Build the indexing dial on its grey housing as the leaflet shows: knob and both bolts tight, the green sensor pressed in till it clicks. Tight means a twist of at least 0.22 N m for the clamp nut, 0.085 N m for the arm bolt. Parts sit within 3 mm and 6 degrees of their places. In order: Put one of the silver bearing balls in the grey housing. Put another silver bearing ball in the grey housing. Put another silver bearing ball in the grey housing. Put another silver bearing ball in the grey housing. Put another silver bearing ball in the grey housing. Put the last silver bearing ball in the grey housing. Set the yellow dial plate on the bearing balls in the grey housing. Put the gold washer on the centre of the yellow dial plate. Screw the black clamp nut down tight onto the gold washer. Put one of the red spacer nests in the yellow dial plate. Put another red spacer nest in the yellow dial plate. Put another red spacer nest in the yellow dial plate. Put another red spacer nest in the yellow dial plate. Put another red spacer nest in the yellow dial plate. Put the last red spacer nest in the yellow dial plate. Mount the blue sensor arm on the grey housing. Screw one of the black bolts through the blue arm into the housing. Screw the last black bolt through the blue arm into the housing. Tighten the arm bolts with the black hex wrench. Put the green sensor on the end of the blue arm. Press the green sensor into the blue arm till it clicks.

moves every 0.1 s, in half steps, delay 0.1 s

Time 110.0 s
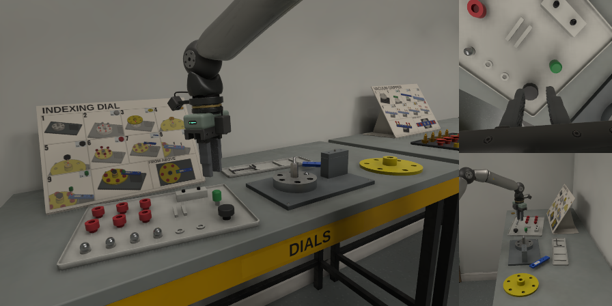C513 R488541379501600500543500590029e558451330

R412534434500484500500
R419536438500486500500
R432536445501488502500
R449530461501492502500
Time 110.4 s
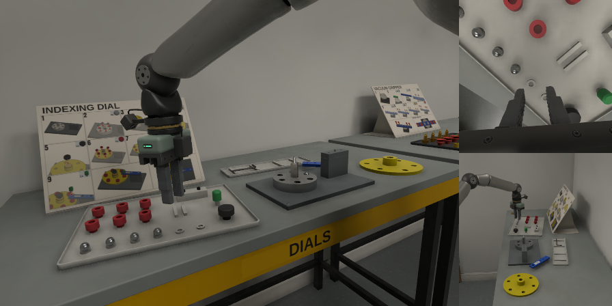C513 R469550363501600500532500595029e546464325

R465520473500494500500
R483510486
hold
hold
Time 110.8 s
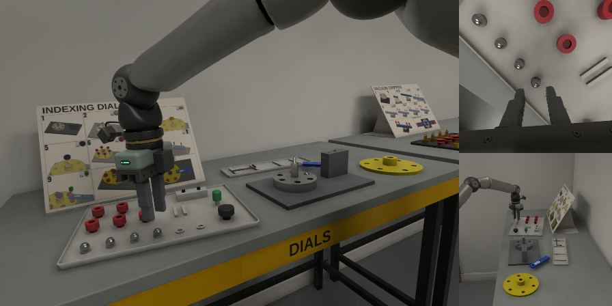C513 R464553359501600500529500596029e543469325

hold
hold
R500510500
R500522500
R501534502
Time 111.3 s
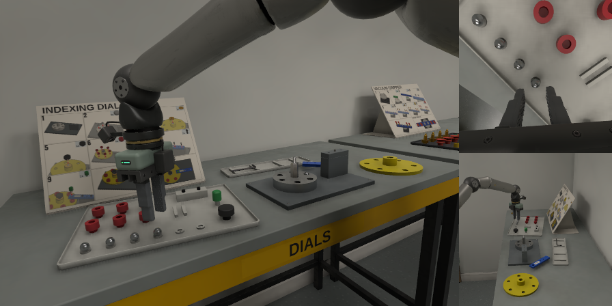C513 R464554359501600500529500596029e543469325

R499538502
R500534500
R500526500
R500512500501500502500
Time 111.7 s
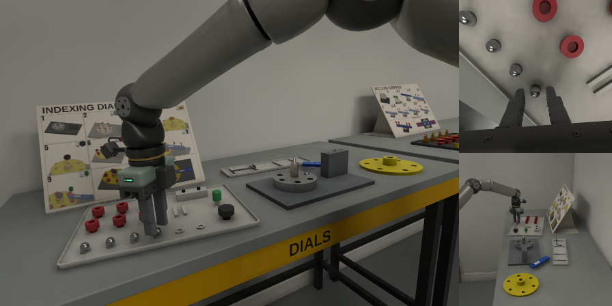C513 R464561360501600500529500596029e541472325

hold
hold
R500500500500500500471
hold
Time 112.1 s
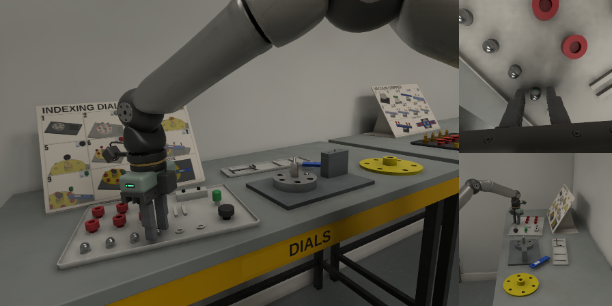C513 R464563360500600500529500596029e541472325

hold
hold
hold
hold
R500490500
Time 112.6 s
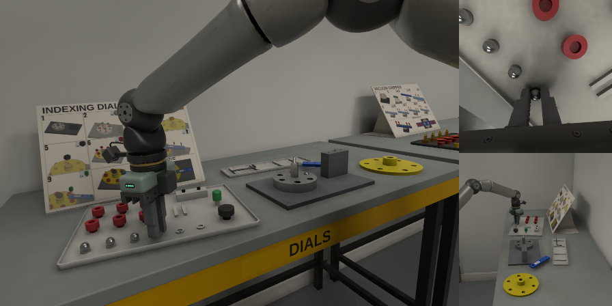C513 R464563360500600500529500596014e541472325

R502478501
R517464510500504500500
R539458520500508500500
R566456535500514500500
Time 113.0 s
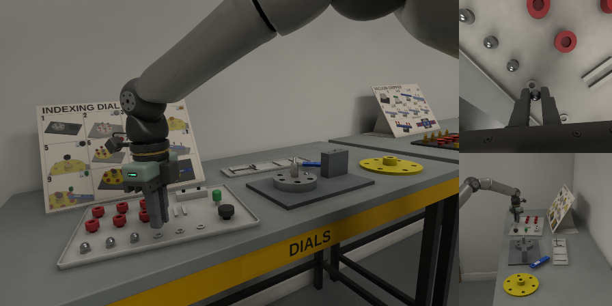C513 R467557361500600500531500595014e543469325

R591458546499518498500
R603464553499520498500
R606470555500522500500
R606476555500522500500
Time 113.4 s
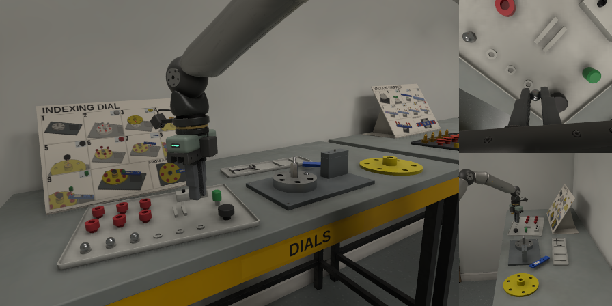C513 R486548372500600500544500590014e554455326

R608482556499522498500
R609492558499522498500
R608500556499522498500
R608504556500522500500
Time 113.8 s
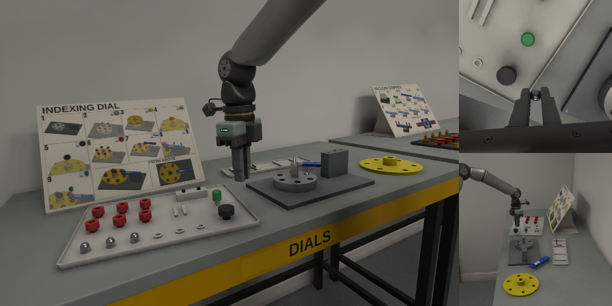C513 R513546386500600500560500580014e568443330

R608508556500522500500e534480515
R608512556499522498500
R604516555499522498500
R599518552500520500500
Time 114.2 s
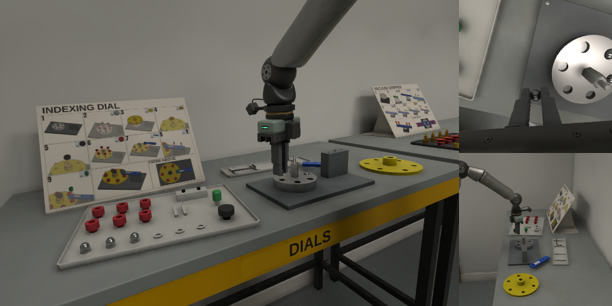C513 R533548397500600499572500570014e574440333

R588518545500518500500
R566514535502514499500
R544508523502510499500
R522504510
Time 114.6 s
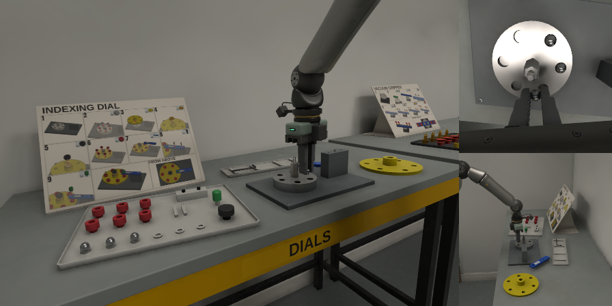C513 R551551407500600500580500560014e579439339

hold
hold
hold
R500508500
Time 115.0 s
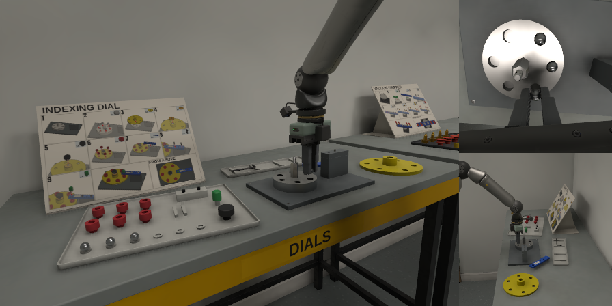C513 R552551407500600500580500560014e579439340

R500516500
R500520500
R499518498
R499510498
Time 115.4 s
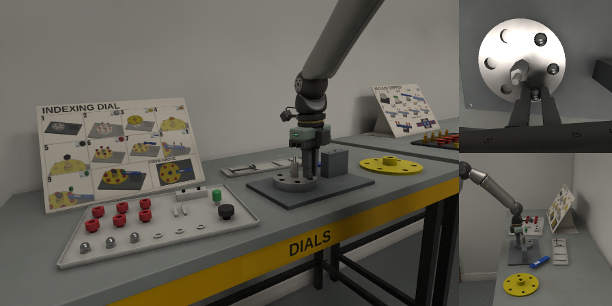C513 R552555407500600500580500560014e578440341

R500504500
hold
hold
R500500500500500500510
R500500500500500500509
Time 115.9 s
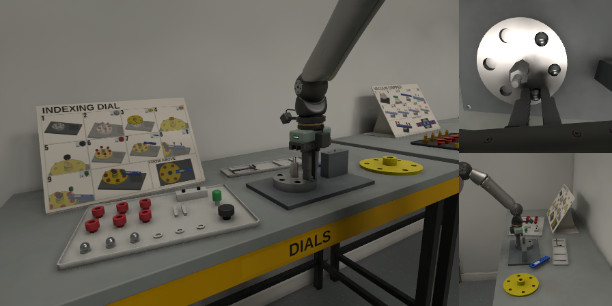C513 R552556407500600500580500560014e577440341

hold
hold
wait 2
R500492500
R498480499
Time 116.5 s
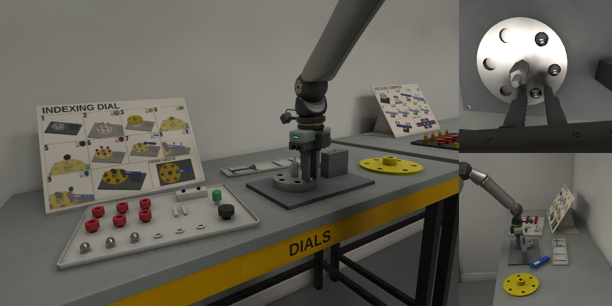C513 R552556407500600500580500560023e578440341

R484462494500498500500
R466448485500494500500
R439442470500488500500
R414446456500482500503
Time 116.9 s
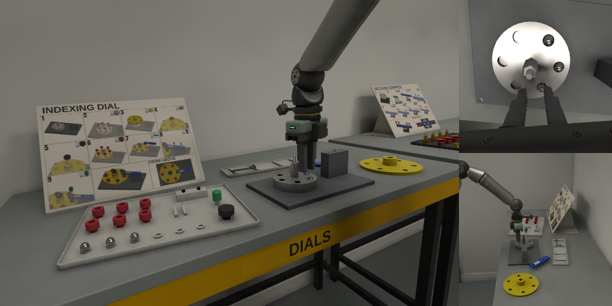C513 R548548405500600500579500561023e579438338

R398460451499480498500
R393474446499480498500
R391486447500478500500
R390492445499478502500
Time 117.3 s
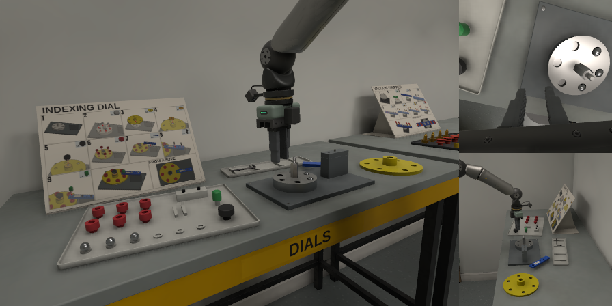C513 R528539395501600500570499572026e576438331

R390496445498480501500
R390498445500478500503
R388502445500478500500
R390504445500478500500
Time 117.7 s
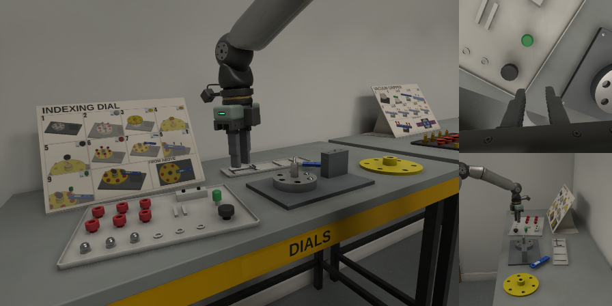C513 R504537382501600500557500582029e566443328

R391510447501478502500
R391516447501480502500
R393526446500480500500
R396536449500480500500
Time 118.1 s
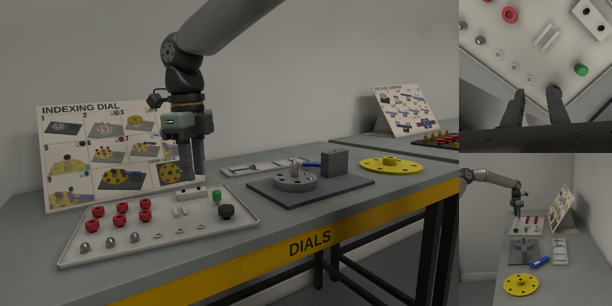C513 R479539370501600500543500591029e554455326

R406544455499482502500
R420548461499484502500
R442542471501488502500
R463532482501492502500
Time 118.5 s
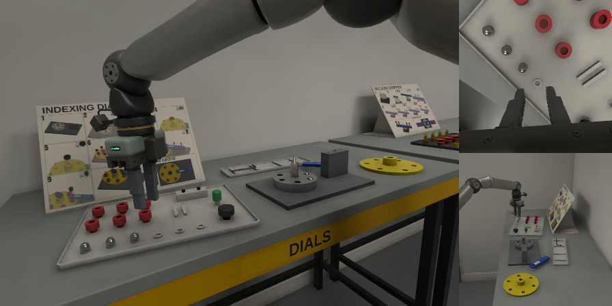C513 R457550358501600500528500596029e539476326

R483516492
hold
hold
hold
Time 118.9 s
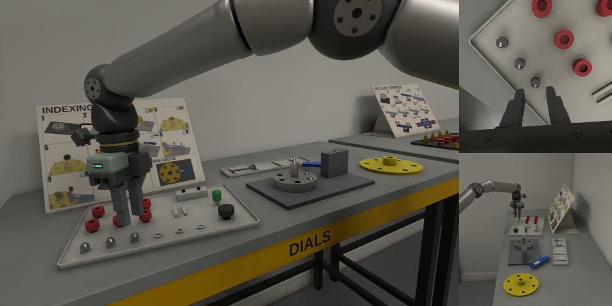C513 R454553356500600500526500597029e538479326

R500510500
R500522500
R498534501
R501538502
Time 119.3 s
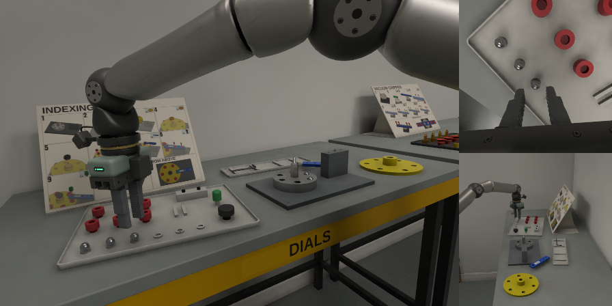C513 R454555356500600500526500597029e538480326

R501534502
R500526500
R500514500
hold
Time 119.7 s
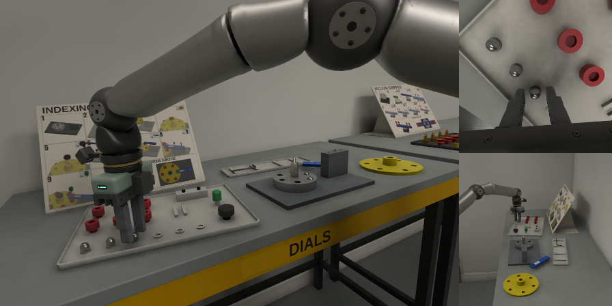C513 R454563356500600500526500597029e536482326

hold
R500500500500500500471
R500500500
hold
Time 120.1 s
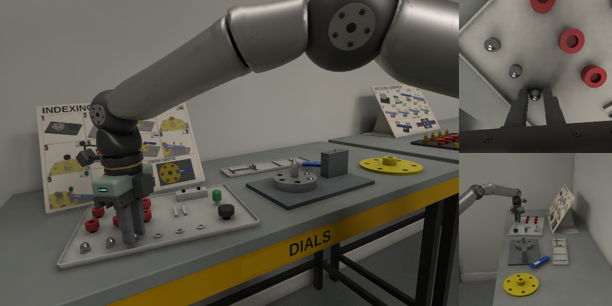C513 R454563356500600500526500597015e536482326

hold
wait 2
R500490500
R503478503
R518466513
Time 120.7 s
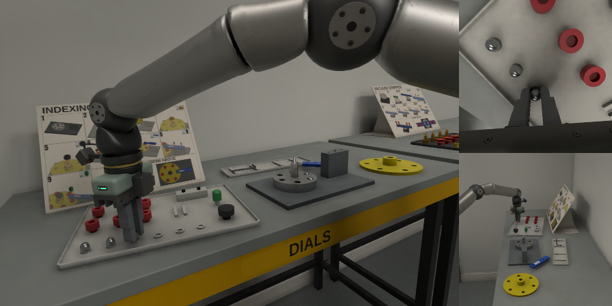C513 R454560357500600500526500597014e537481326

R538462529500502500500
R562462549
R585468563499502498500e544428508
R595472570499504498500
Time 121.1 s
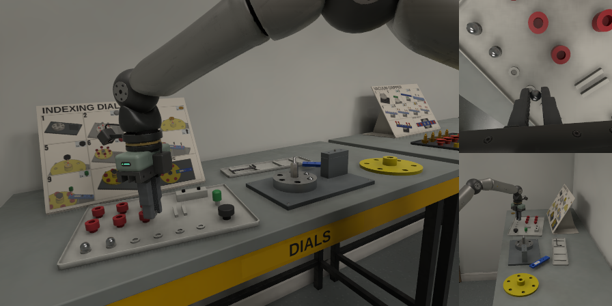C513 R464553365500600500527500596015e542472328

R595474570
R597478574500504500500
R597482574
R598488573499504498500
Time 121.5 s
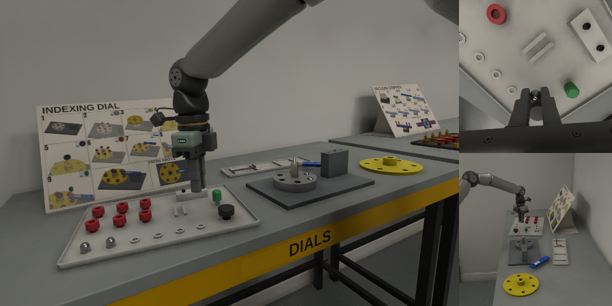C513 R488548383500600500530500595014e556455333

R598494573
R598500573502504499500
R598504571
R596508572500502500500
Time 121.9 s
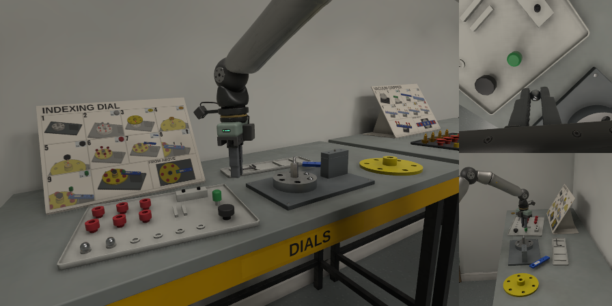C513 R510547399500600500532500595014e565449340

R597512574499504498500
R591514569
R580514560500502500500
R561512545500502500500
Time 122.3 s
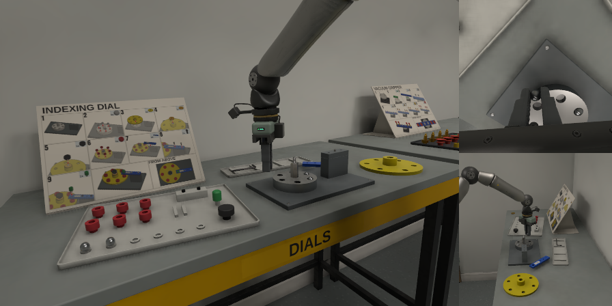C513 R529550415500600500534500594014e571448348

R540508530500502500500
R519502515
hold
hold
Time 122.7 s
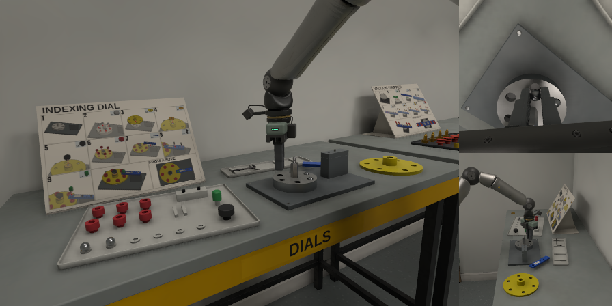C513 R535551419500600500535500594014e573448351

hold
R498508501
R499518498
R499522498
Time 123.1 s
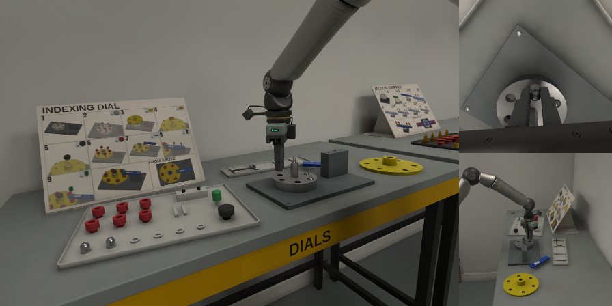C513 R534553419500600500535500594014e572448351

R500518500
R500510500
R500504500
hold
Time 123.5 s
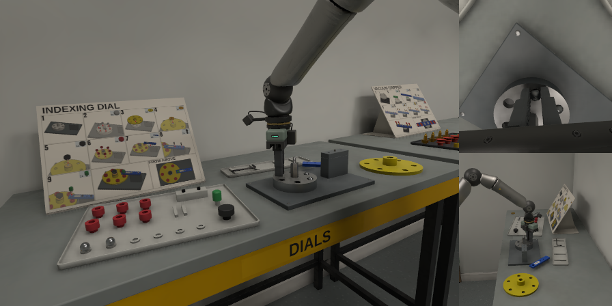C513 R534556419500600500535500594014e572449352

hold
R500500500500500500510
R500500500500500500509
hold
hold
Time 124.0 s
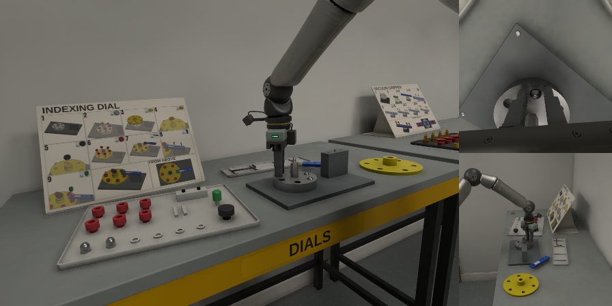C513 R534556419500600500535500594023e572449352

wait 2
R500492500
R497482497
R482472489
R464468475501498502500
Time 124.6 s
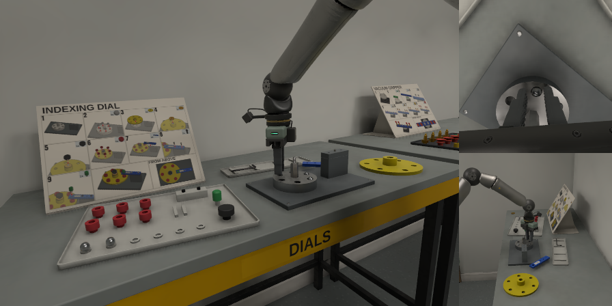C513 R534553418500600500535500594023e572449351

R437470456
R414478440503498503503
R403486432503496503500
R403488432501496504500
